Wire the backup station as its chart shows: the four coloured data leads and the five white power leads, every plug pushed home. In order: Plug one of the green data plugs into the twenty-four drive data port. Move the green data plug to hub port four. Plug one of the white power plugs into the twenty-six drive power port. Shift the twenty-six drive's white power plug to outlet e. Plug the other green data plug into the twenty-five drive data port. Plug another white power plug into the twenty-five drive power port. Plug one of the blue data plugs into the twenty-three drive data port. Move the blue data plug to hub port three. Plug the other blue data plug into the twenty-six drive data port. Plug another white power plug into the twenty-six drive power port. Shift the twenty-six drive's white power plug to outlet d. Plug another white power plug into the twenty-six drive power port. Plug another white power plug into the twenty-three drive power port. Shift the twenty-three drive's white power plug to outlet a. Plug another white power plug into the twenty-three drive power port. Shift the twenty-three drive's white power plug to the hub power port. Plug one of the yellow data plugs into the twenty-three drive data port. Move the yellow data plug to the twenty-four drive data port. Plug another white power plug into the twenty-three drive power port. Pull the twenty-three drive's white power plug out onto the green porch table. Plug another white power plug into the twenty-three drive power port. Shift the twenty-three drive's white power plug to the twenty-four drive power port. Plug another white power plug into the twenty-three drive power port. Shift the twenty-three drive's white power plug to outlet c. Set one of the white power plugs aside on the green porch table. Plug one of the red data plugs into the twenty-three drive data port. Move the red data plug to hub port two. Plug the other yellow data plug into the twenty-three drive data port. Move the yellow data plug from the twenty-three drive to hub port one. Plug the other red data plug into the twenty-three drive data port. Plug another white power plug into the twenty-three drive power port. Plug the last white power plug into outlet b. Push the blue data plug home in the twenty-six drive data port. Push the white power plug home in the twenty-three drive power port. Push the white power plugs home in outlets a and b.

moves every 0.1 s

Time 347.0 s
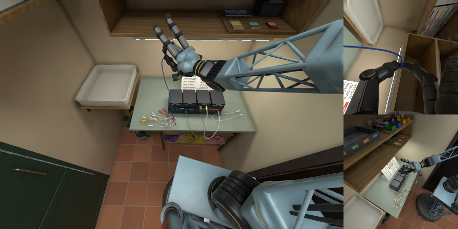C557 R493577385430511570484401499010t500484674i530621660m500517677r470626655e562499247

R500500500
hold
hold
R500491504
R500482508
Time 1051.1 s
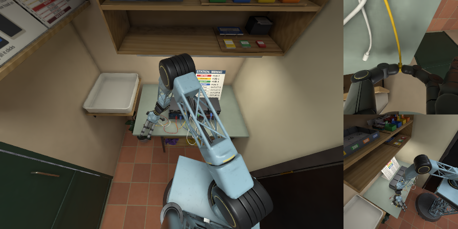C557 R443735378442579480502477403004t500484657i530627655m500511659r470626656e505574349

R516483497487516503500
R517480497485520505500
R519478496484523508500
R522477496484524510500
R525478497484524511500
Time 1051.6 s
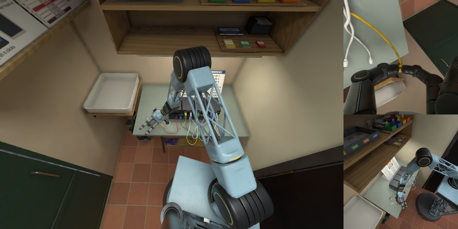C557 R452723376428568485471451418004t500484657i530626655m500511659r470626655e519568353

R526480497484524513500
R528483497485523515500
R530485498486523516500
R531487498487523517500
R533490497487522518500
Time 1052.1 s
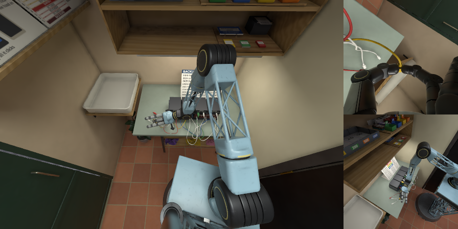C557 R466714376411546504458424450004t500484657i530626655m500511659r470626655e543569359

R535493498487522519500
R538497500488522519500
R539499501489522519500
R540503503489521520500
R541506506490521521500e554551509
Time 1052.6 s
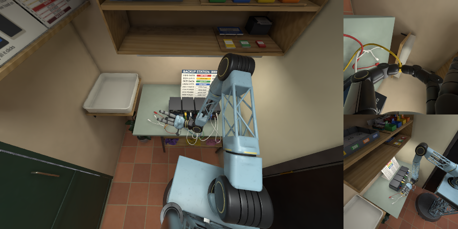C557 R485712377408521533473405483004t500484657i530626655m500511659r470626655e571585365

R538509510491521520500
R533512514493520518500
R523515518495517514500
R514517520497514511500
R506517521499509506500
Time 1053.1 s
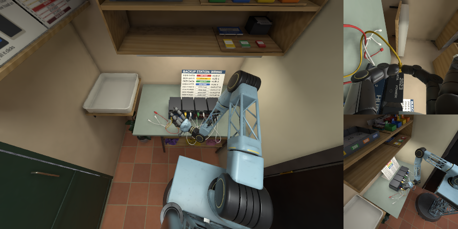C557 R500718385419502559498400500004t500484657i530626655m500511659r470626655e590609366

R502515518
R500509512
R500504504500500500500
hold
hold
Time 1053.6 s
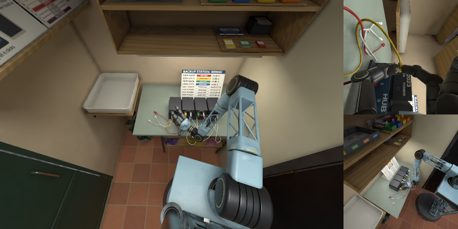C557 R500722391421500562500400500004t500484657i530626655m500511659r470626655e591614367

hold
hold
R498501509500505502500
R497501517500509504500
R497502514500508503500
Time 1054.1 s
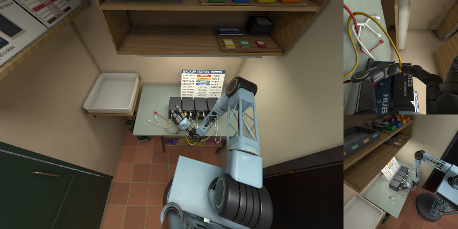C557 R500722395426498567503400500004t500484657i530626655m500511659r470626655e591617367

hold
hold
hold
R500499501
hold
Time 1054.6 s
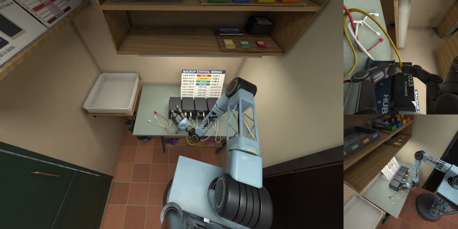C557 R500722395428498569503400500004t500484657i530626655m500511659r470626655e591618367

hold
hold
hold
hold
R499500501
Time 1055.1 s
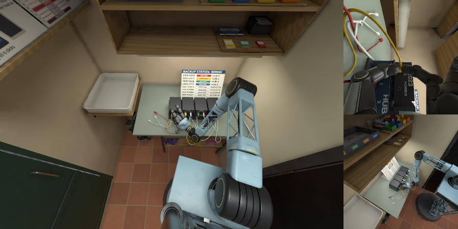C557 R500722395428498569503400500004t500484657i530626655m500511659r470626655e591618367

hold
hold
hold
hold
R499500504502499500500
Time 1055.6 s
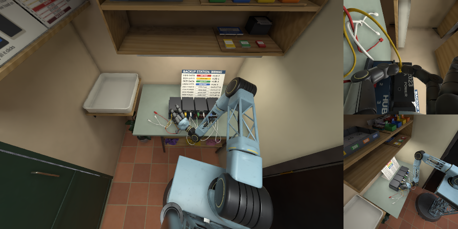C557 R499722396428498569503400500004t500484657i530626655m500511659r470626655e591618367

R499501507502498500500
R499501507
R500500506
R500499509
R500499511
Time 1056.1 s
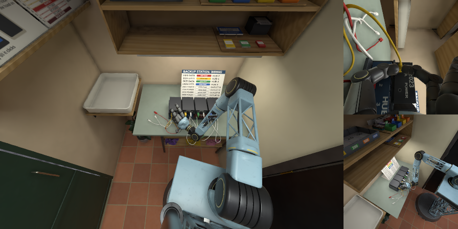C557 R499722398426497568503400500004t500484656i530626655m500511658r470626655e591618367

hold
hold
R499500510
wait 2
R500499510
R501499511502499500500
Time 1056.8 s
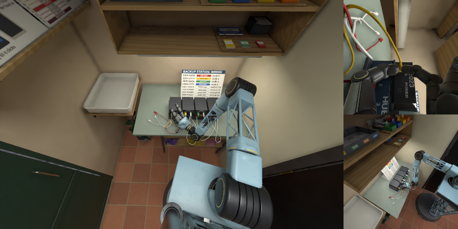C557 R499722398426497568503400500004t500484656i530626655m500511658r470626655e591618368

hold
R501499511501499499500
R501499511501499499500
hold
hold
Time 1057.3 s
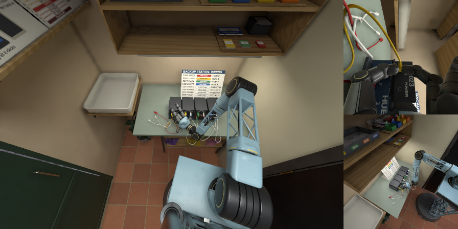C557 R500722398425498567503400500004t500484656i530626655m500511658r470626655e591617367

hold
R500500511
R500500513
R500499515
R499499516
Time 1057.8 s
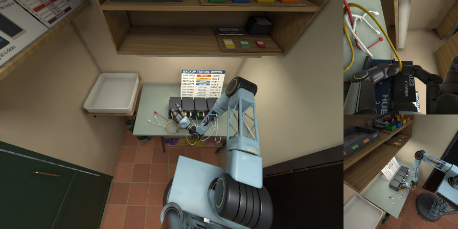C557 R500722399426498567503400500004t500484656i530626655m500511658r470626655e591617367

R498500514
R500499513
R500500514
R500500514
R500499514
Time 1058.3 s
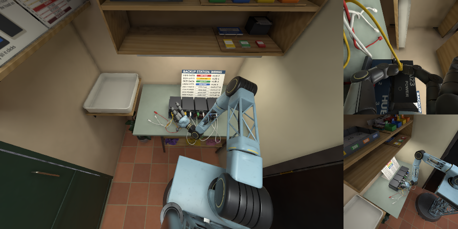C557 R500722401426498568504400502003t500484656i530626655m500511658r470626655e591616368

hold
R500500510
R501500506
R501500503
R501500501
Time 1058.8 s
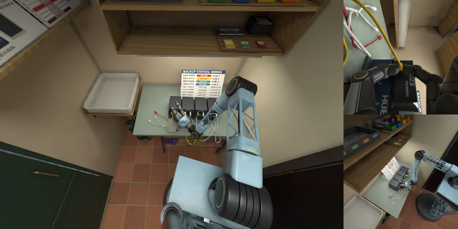C557 R500722402427498568504400502003t500484656i530626655m500511659r470626655e591616367

R501499500
hold
hold
hold
R500500501502503500500
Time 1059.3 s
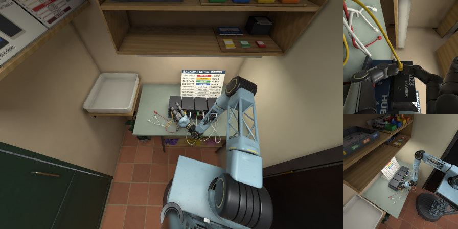C557 R500722401426497567504400500004t500484656i530626655m500511659r470626655e591616367

R500500499502508500500
R500500498502511501500
R499500497502512501500
R498501496502512501500
R498501496502511501500
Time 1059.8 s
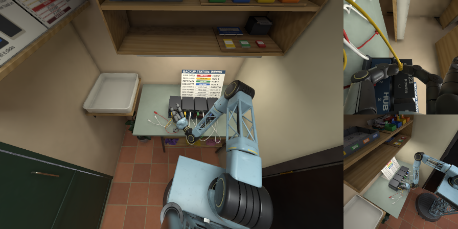C557 R500722401438495578505400498004t500484656i530626655m500511659r470626655e592624367

R499500497501507501500
hold
hold
hold
hold
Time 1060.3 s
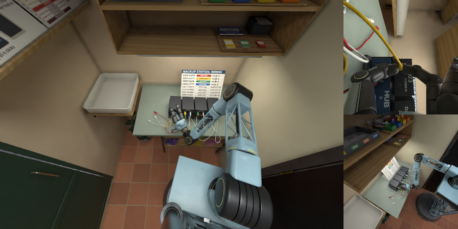C557 R500722400444494583505400496004t500484656i530626655m500511659r470626655e592627367

R500500503498500501500
R500500505496500501500
R500500504497500501500
hold
hold
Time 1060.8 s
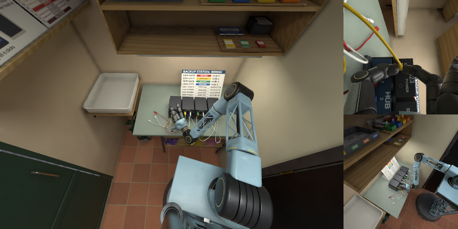C557 R500722401445496583507400500004t500484656i530626655m500511659r470626655e592626367

R500499500
hold
hold
R500500500
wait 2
R501500499
R501501498
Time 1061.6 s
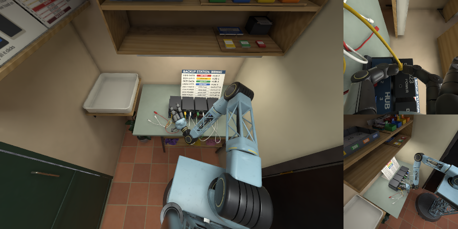C557 R499722401445496583507400500004t500484656i530626655m500511659r470626655e592626367

R501501499500500501500
R501500501
R501500503
R500500504
R500500506
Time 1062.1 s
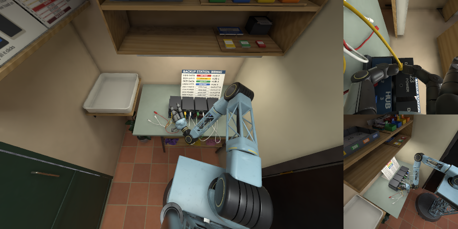C557 R500723402444496583508400500004t500484656i530626655m500511659r470626655e592627367

R500499507
R501499508
hold
R500500507501501500500
hold
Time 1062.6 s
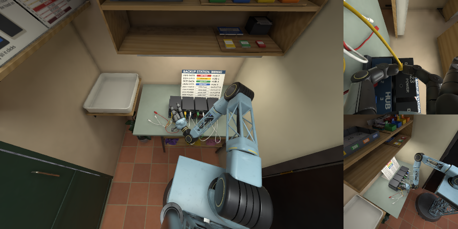C557 R500723402445496583508400500004t500484656i530626655m500511659r470626655e593626367

hold
hold
R502499506
R503499504
R503499505
R503499506501501500500
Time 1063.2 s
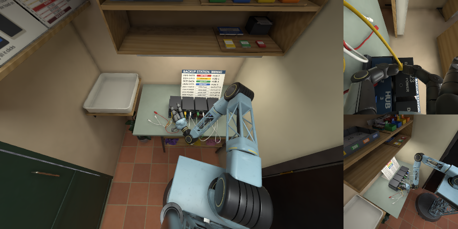C557 R500722402445495583508400500004t500484656i530626655m500511659r470626655e593627367

R502500507
R502500509
R503500512
R503500514
hold
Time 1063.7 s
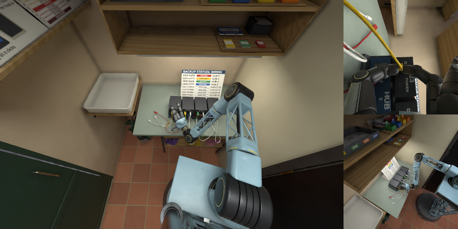C557 R501722404445495584508400499004t500484656i530626655m500511659r470626655e593627367

R501501510
hold
hold
hold
hold
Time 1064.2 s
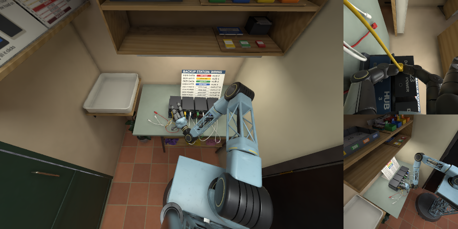C557 R501722405446495584508400500004t500484656i530626655m500511659r470626655e593626367

hold
hold
hold
hold
hold
